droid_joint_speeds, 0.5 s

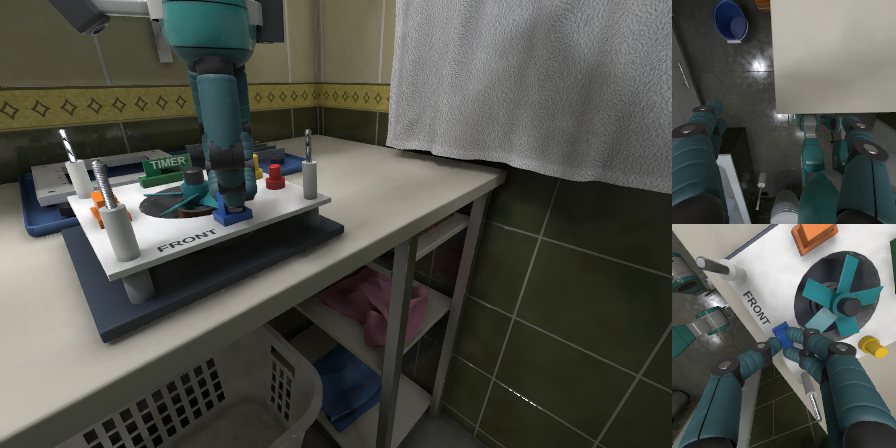R joints 101 68 -62 134 88 -93 111, 395 -147 816, 7 -1 -100, 92 -37 7, 1, tips 0 -10 145, 12 10 147, -12 6 146. L joints 76 82 -18 131 -76 111 -21, 382 269 904, 0 0 -100, 0 -100 0, 126, tips 0 75 145, 12 -74 147, -12 -74 147. Torso joints 344. Base. Head -40 26. Camera 160 -59 896, 69 -58 -44, -64 -77 0

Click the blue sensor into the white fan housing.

[-0.05, -0.01, -0.03, -0.01, -0.07, 0.03, -0.01, 1.00, 0.000, 0.020, -0.014, 0.000, -0.016, -0.011, 0.000, -0.015, -0.007, 0.00, -0.01, -0.01, -0.01, 0.00, 0.00, 0.00, 0.00, 0.000, 0.000, 0.000, 0.000, 0.000, 0.000, 0.000, 0.000, 0.000, 0.000, 0.000, 0.000, 0.000, 0.00, 0.00]
